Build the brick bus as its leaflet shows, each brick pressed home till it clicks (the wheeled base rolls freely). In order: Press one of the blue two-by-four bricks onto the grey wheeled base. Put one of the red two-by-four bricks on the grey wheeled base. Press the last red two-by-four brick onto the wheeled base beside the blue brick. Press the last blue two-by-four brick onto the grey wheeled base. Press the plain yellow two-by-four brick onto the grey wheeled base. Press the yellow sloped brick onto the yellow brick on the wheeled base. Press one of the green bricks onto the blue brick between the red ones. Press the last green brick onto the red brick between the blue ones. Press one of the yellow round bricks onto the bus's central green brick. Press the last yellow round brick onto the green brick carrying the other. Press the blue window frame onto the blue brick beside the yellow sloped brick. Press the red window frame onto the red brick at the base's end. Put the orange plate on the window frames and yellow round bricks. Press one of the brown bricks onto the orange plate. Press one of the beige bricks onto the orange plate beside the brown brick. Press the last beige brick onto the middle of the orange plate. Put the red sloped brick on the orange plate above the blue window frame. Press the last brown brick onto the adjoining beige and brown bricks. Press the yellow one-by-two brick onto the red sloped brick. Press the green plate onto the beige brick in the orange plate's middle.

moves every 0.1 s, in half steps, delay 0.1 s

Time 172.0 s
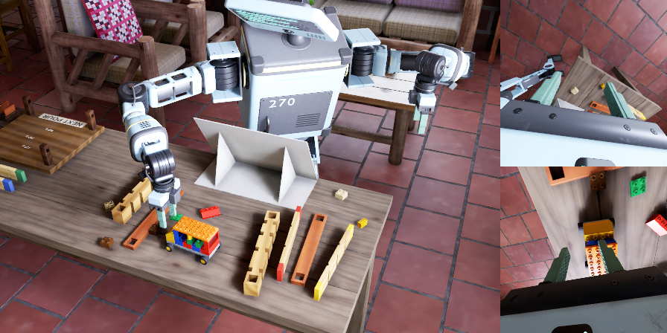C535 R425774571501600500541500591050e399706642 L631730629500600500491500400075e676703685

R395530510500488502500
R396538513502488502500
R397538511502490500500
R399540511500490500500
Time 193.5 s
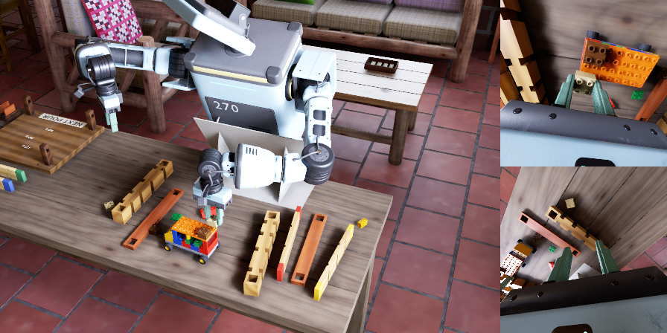C535 R379730640500600500455500589042e350693709 L465776569500600500412500548031e542726574

L484508489500498500500
L486508489498496500500
L491508492
L496508497
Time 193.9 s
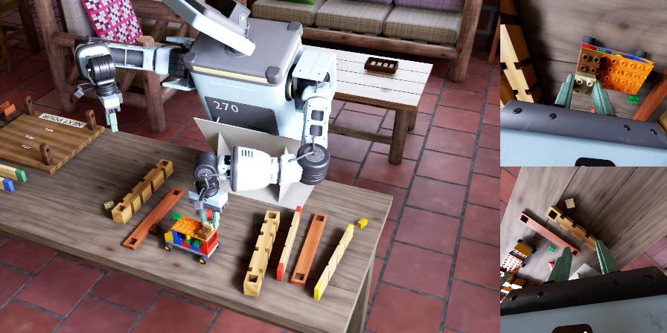C535 R379730640500600500455500589042e350693709 L462778567500600500411500546031e538726575

L500506498
L500506498
L500510498
L502516500502500500500
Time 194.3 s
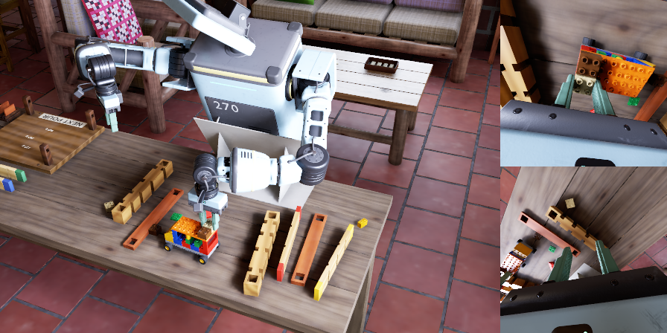C535 R379730640500600500455500589042e350693709 L462779567500600500411500546031e538727575

L502522500
L504528501
L504528501
L504530501
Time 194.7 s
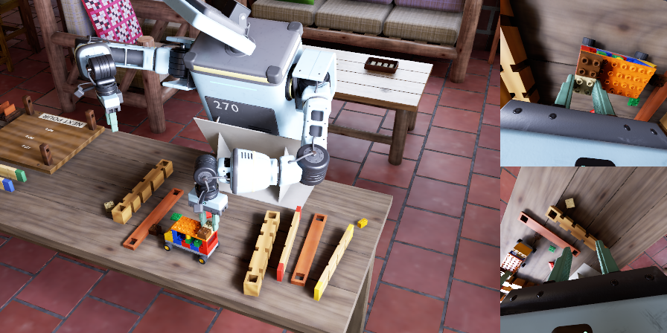C535 R379730641500600500455500589042e350693709 L462780567500600500411500546031e538727575

hold
L506532501503500496500
hold
hold
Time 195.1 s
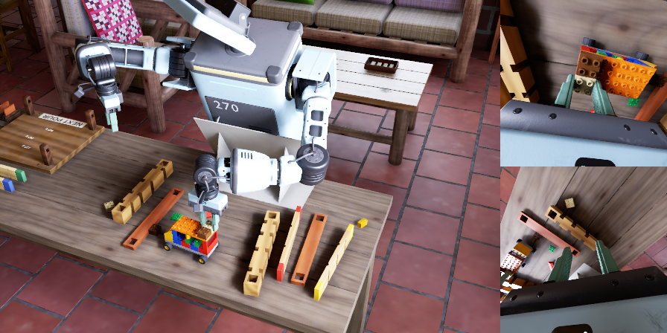C535 R379731641500600500455500589042e350693709 L462780567500600500411500546031e538728575

L502516500502500500500
L500504500502500500512
L500502500
hold
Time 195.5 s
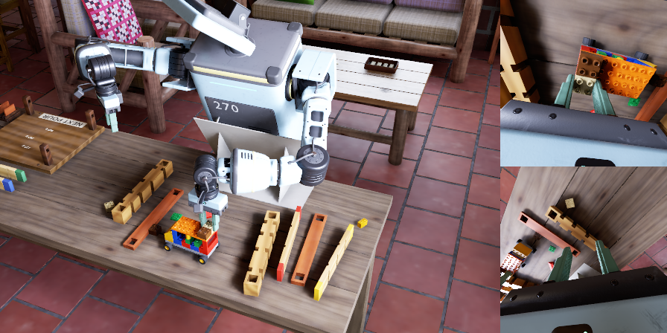C535 R379731640500600500455500589042e350693709 L462780567500600500411500546038e538728575

hold
R500502500500500500508 L500496500
R497518495 L500490500
R493536491 L500482500
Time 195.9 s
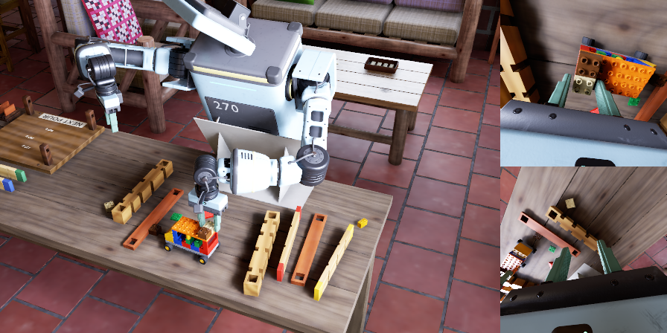C535 R379731640500600500455500589050e350693709 L462779567500600500411500546043e538728575

R490560486 L506470501
R485580479 L514460500e515476492
R482596475 L532452501e534472490
R482604473 L552448503500500500500
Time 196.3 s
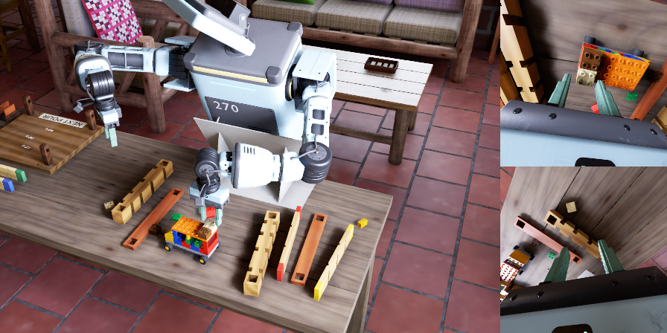C535 R377745637500600500455500589050e350696708 L464772567500600500411500546043e540725574

R482608473e500524478 L576446505
R483606471 L590444505
R483606471 L596446506
R482608473 L598448507
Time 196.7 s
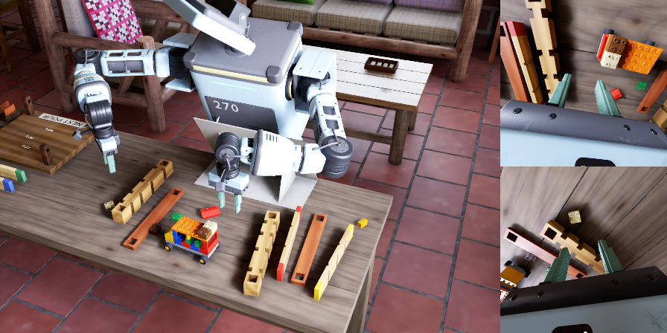C535 R372768631500600501456499590050e350702703 L480760568499600500411499546043e554719573

R482600475498502500500 L598444507e593462514
R484590477 L600444507e596450520
R489568482 L600446507e593456528
R494546487 L600446507
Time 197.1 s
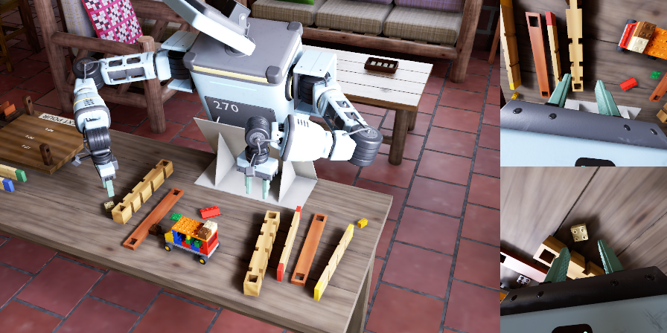C535 R369788626500600500457500590050e350709696 L501748569499600500411499546043e574711576

R497526493 L598446507
R498514500500500500500 L596446506
L590450505
L583454504
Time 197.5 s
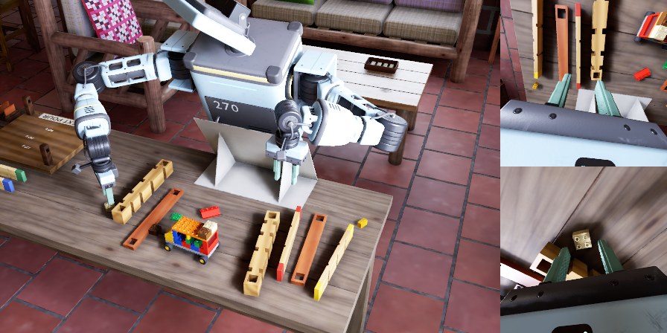C535 R368793625500600500456500590050e351712694 L522737570499600500411499546043e592706584

L562466505
L542478503
L520488499
hold
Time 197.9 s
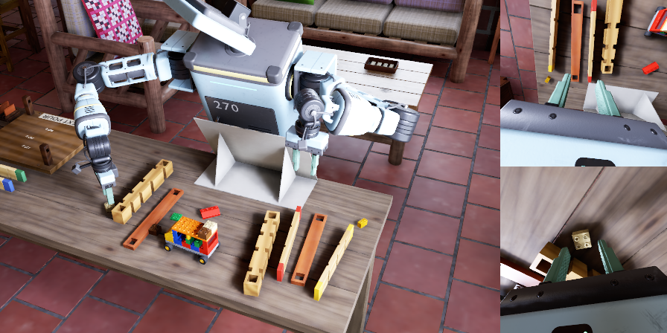C535 R368793625500600500456500590050e351712694 L534730571499600500411499546043e603703592

hold
hold
R498512498
R499524496500502500500e502502488
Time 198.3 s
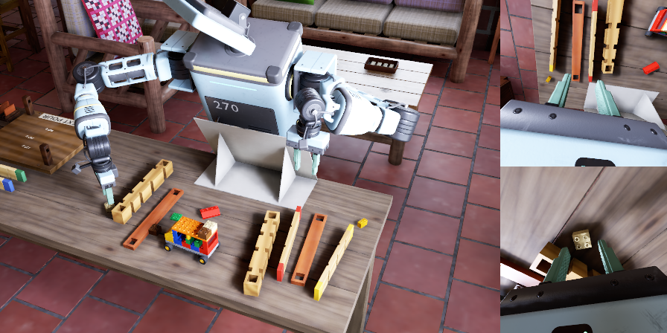C535 R368793624500600500457500590050e351712694 L534730571500600501411499546043e603703592

R501534496
R501536496
R500532500
R500522500
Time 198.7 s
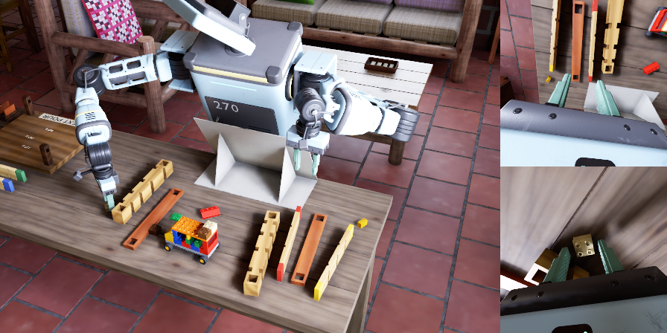C535 R368801624500600500457500590050e351714691 L534730571500600501411499546043e603703592

R500512500
hold
hold
R500500500500500498460
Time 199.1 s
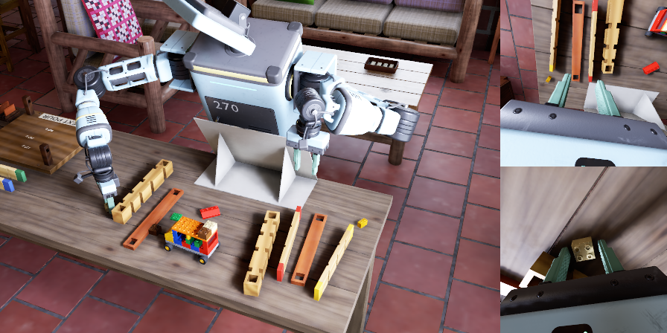C535 R368803624500600500457500590050e352715691 L534730571500600500411499546043e603703592

R500500500500500498460
R500500500500502500460
R500500500500500500467
R500498500500500500500
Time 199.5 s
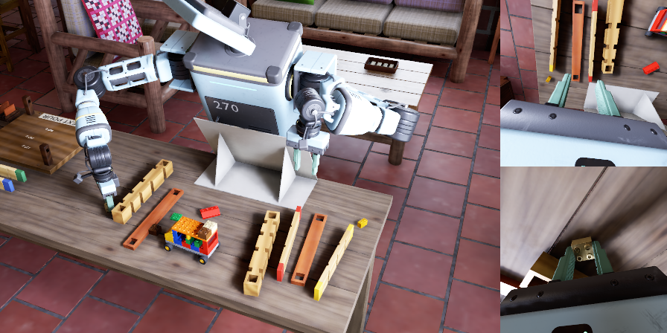C535 R368803624500600500458500591031e352715691 L534730571500600501411499546043e603703592

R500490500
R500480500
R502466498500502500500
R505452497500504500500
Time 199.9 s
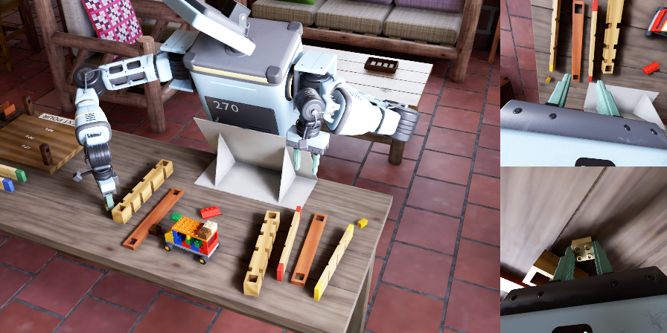C535 R368801624500600500458500591031e352714691 L534730571500600501411499546043e603703592

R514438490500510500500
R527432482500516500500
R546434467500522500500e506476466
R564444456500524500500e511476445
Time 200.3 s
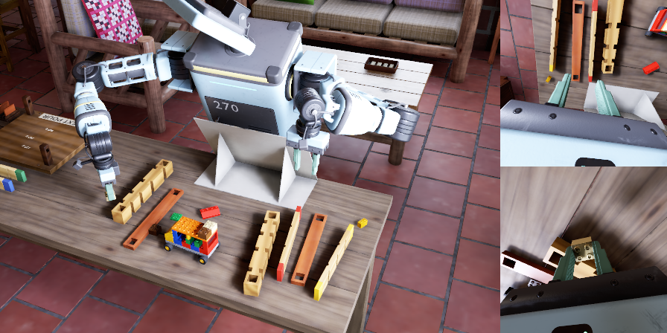C535 R372787621500600500466500594031e351710692 L534730571500600500411499546043e603703592

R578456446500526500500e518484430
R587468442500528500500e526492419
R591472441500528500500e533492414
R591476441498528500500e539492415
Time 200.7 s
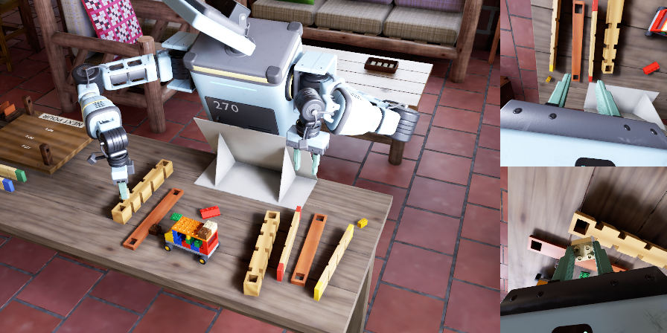C535 R386778611500600500483500599031e355707678 L534730571500600501411499546043e603703592

R592476439498528500500e545492416
R592474439498528500500e551492417
R594476439498528500500e557492418
R592476439498528500500e562492421
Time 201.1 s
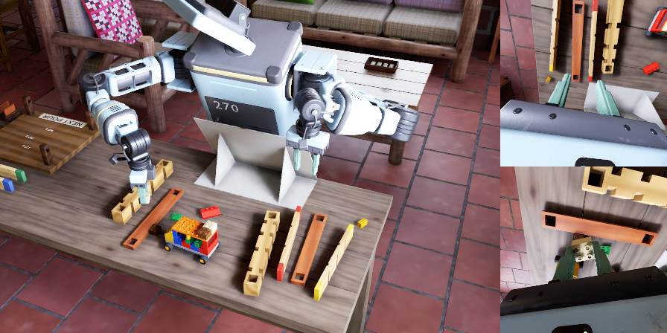C535 R408772596500600500506500600031e364705660 L534730571500600501411499546043e603703592

R592480439498528500500e570496425
R594488439498528500500e575498430
R594498439500528500500e582502433
R591508441500528500500e588510436
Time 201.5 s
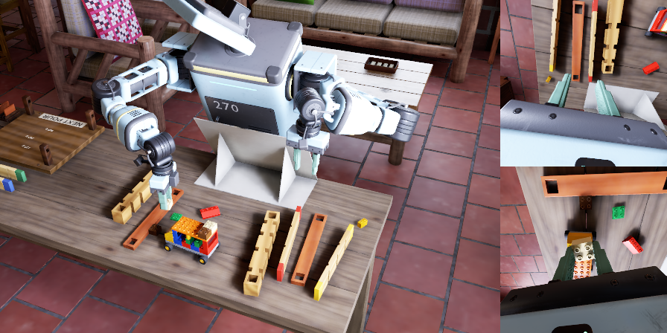C535 R428769582500600500527500596031e379704643 L534730571500600500411499546043e603703592

R582514445498526500500e582514449
R571522453498522500500e574516460
R548522466498514500500
R530520481498508500500
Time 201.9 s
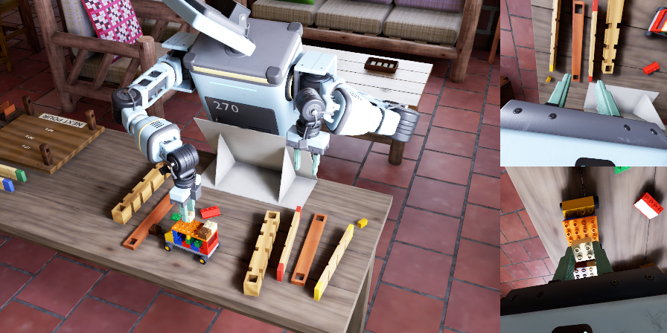C535 R445772571500600500544500590031e397706631 L534730571500600501411499546043e603703592

R514512490
R503508496
R500504500
hold
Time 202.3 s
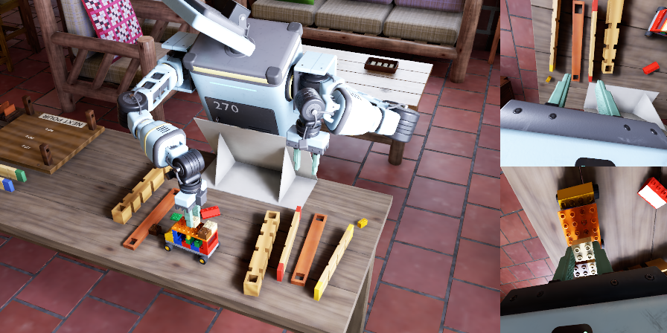C535 R447775569500600500546500589031e401708629 L534730571500600500411499546043e603703592

hold
hold
R500506500502504498500
R502512498504508499500
R504514499
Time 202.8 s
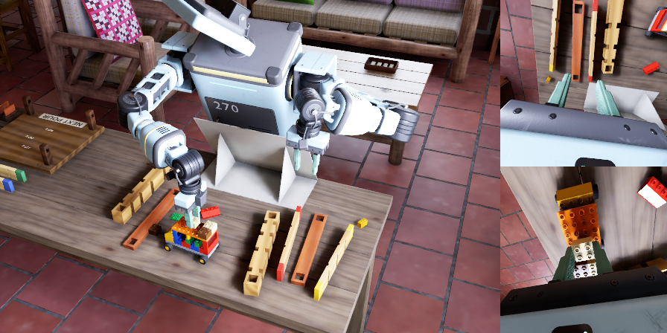C535 R447776569501600501547499588031e401709629 L534730571500600501411499546043e603703592

R502510498
R500508500
R500508500
R500510500
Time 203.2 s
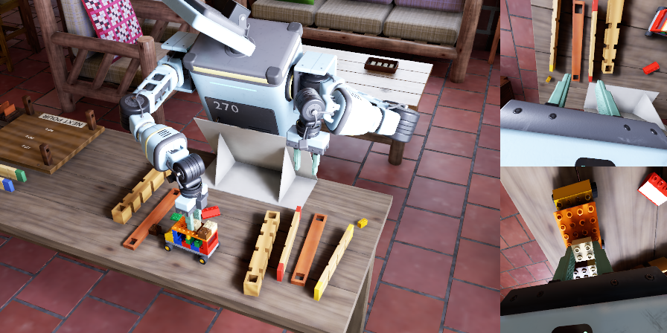C535 R448778569501600501549499587031e403710629 L534730571500600501411499546043e603703592

R500516500
R500522502502500500500
R499528504
R499528504
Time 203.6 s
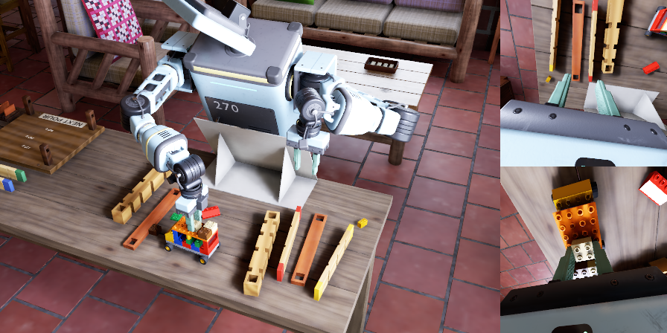C535 R448779569501600501549499587031e403711629 L534730571500600500411499546043e603703592

R497530506
R497532506
hold
hold
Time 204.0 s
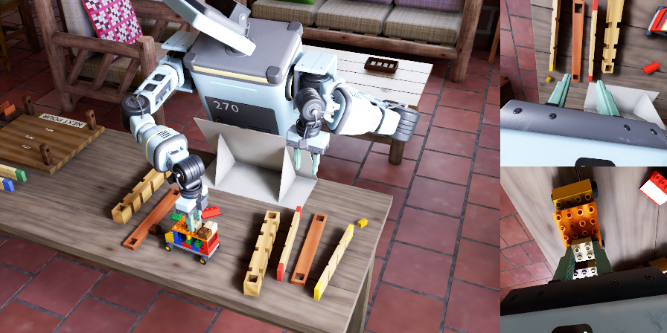C535 R448779569501600501549498587031e403711629 L534730571500600500411499546043e603703592

R500518502502500500500
R500506500502500500511
R500502500500500500500
L500498500
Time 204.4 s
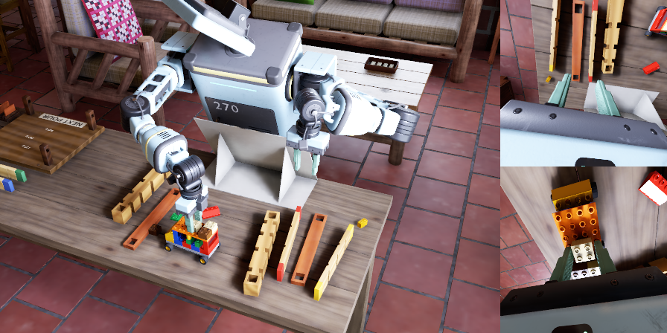C535 R448779569501600502549498587037e403712629 L534730571500600501411499546043e603703592

hold
R500498500
R500492500
R498484500
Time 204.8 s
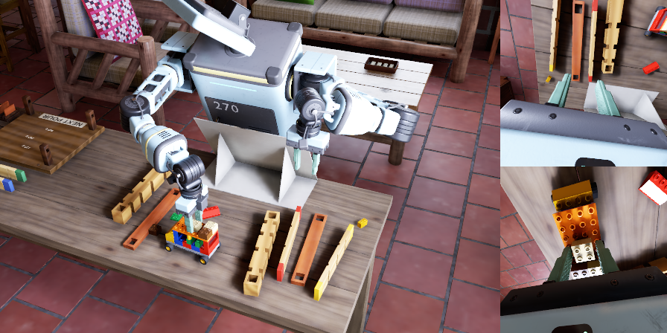C535 R448779569501600501549498587042e403712629 L534730571500600500411499546043e603703592

R493478503500494500500
R488474508500488500500e485478506
R483476515500480500500
R476480520500472500540
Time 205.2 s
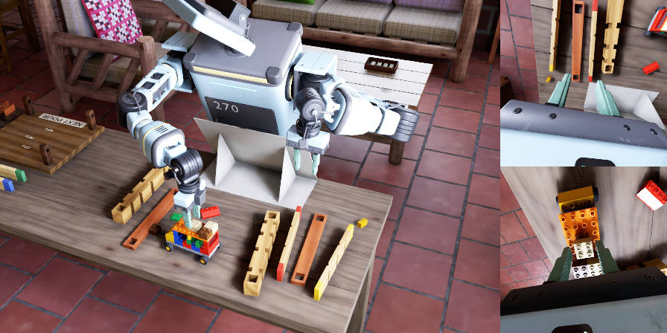C535 R446774570501600501543499590042e401709629 L534730571500600500411499546043e603703592

R472486524502466500500
R469486525502462500500
R471490528500460500500
R471490529500460500500
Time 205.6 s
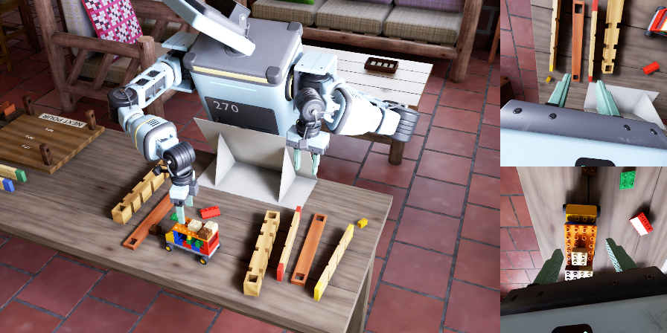C535 R441771574501600501522498597074e394706633 L534730571500600501411499546043e603703592

R471492529500460500500
R473494530500460500500
R474500532502462500500e468492523
R478504535502462500500e470494521
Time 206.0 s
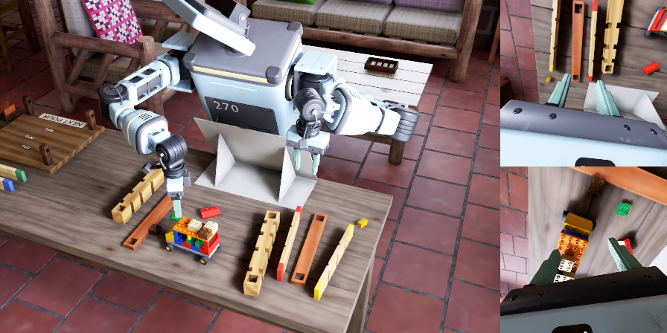C535 R435769582501600500489500599082e385705638 L534730571499600501411499546043e603703592

R480508535500460500500e470498523
R483514538500460500500
R487512538500462500500
R493514539502462500500
